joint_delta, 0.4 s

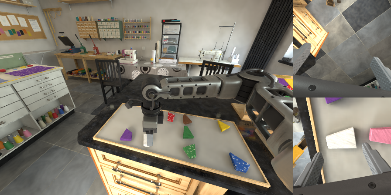R joints 93 47 -95 114 -90 87 6, 400 -171 53, 0 -1 -100, 88 -48 0, 71. L joints 15 141 34 99 -24 115 -145, 218 264 432, 0 0 -100, 0 100 0, 110. Torso joints 450. Base. Head -23 31. Camera 123 -35 412, 79 -34 -51, -39 -92 0

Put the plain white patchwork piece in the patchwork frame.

R495492500493494493502500 B500500500
